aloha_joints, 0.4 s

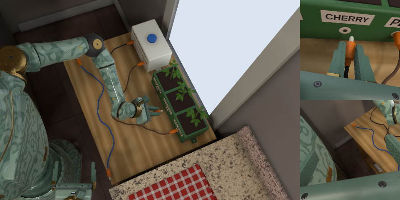R joints 23 37 -14 139 -102 86 -49, 295 -68 345, -11 95 -30, 98 6 -16, 110. L joints 76 35 -113 90 30 -75 -46, 597 245 70, 78 22 -59, 27 -96 0, 15. Torso joints 361. Base. Camera 458 -247 1460, 7 36 -93, 100 4 9
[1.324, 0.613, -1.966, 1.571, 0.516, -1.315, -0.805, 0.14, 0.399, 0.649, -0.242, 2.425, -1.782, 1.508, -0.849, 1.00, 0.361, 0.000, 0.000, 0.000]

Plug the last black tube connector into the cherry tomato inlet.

[1.280, 0.509, -1.941, 1.404, 0.624, -1.407, -0.707, 0.00, 0.401, 0.648, -0.241, 2.426, -1.782, 1.508, -0.846, 1.00, 0.360, 0.000, 0.000, 0.000]
